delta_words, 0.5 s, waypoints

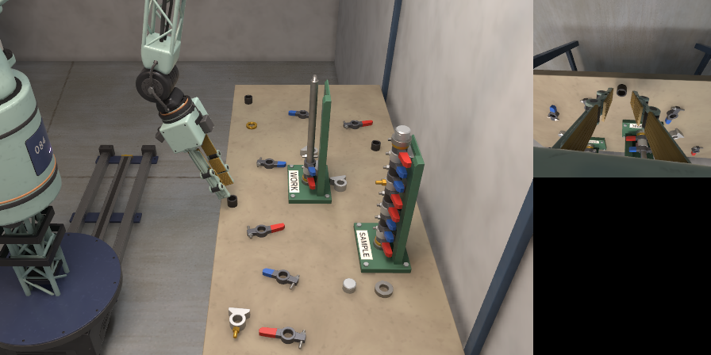R -124 906 1092, 41 91 -5, 13 0 99, 45. Base. Camera 977, 0 63 78, 100 1 0

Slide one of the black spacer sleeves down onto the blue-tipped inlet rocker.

R right 16 down 36 near 3 tipaway 0 B500500500
